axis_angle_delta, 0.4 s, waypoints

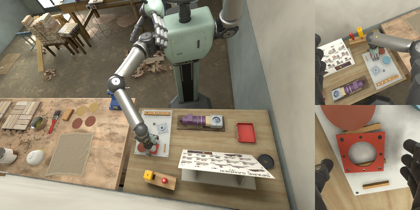R 609 -334 41, -1 0 -100, -95 33 1, 104, tips 0 -63 146, 23 59 147, 0 59 147, -23 60 147. L 389 -188 707, 69 -38 -61, -58 -80 -15, 126, tips 0 76 145, 23 -74 147, 0 -74 147, -23 -74 147. Base. Camera 901 -93 1087, -50 -15 -85, 5 98 -21

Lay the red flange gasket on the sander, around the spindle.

right position: 0.0 -0.1 -0.2; rotation: 0.17 0.13 -0.98 0.8; gripper: 9.9; thumb: 0.0 0.2 0.0; index: 0.0 -0.2 0.0; middle: 0.0 -0.2 0.0; ring: 0.0 -0.1 0.0
left rotation: -1.00 -0.01 0.01 0.1
base: 0.0 0.0 0.0
